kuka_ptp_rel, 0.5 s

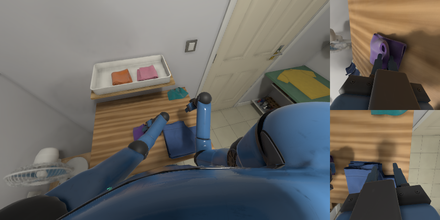R joints 18 4 117 10 -103 -25, 491 -313 944, 34 6 -94, 17 -98 0, 45. L joints -40 31 39 -36 -100 42, 480 50 796, 4 72 -69, 0 -69 -72, 19. Torso joints 717. Base. Camera 98 -18 1629, 53 -14 -84, -26 -97 0

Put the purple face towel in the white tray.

L: PTP_REL {A1 -0.14, A2 -0.25, A3 1.28, A4 -0.05, A5 -0.89, A6 -0.52}
L: GRIP(27.7)
